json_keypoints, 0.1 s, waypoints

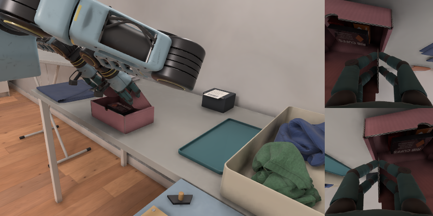R 417 -90 126, 63 0 -78, 12 99 9, 0, tips 19 -7 130, 19 6 130, -19 6 130, -19 -7 130. L 419 94 127, 63 0 -78, -10 99 -9, 0, tips 19 5 131, 19 -9 131, -19 -9 131, -19 6 130. Base. Camera -97 -676 404, 70 60 -38, 67 -74 5
{"right": {"points": [341.5, -89.8, 219.2, 415.7, -100.3, 124.9, 418.0, -80.5, 126.7], "thumb": [18.7, -7.0, 129.8], "index": [18.6, 5.9, 130.2], "middle": [-18.6, 6.1, 130.1], "ring": [-18.6, -6.8, 130.5]}, "left": {"points": [343.5, 94.6, 219.9, 418.0, 104.1, 125.8, 420.1, 84.3, 127.5], "thumb": [18.6, 5.1, 130.7], "index": [18.6, -8.9, 130.6], "middle": [-18.6, -8.6, 130.6], "ring": [-18.6, 5.6, 130.4]}, "base": [0.0, 0.0, 0.000]}

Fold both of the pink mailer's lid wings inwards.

{"right": {"points": [341.6, -89.4, 220.3, 415.1, -100.0, 125.5, 417.4, -80.2, 127.2], "thumb": [18.7, 13.8, 116.9], "index": [18.6, -25.9, 107.3], "middle": [-18.6, -25.6, 106.3], "ring": [-18.6, 25.6, 107.5]}, "left": {"points": [344.8, 94.2, 220.4, 418.5, 104.5, 125.6, 420.7, 82.9, 127.5], "thumb": [18.5, 8.2, 130.6], "index": [18.6, -11.9, 130.6], "middle": [-18.6, -11.7, 130.6], "ring": [-18.6, 8.6, 130.4]}, "base": [-0.1, 0.2, 0.000]}
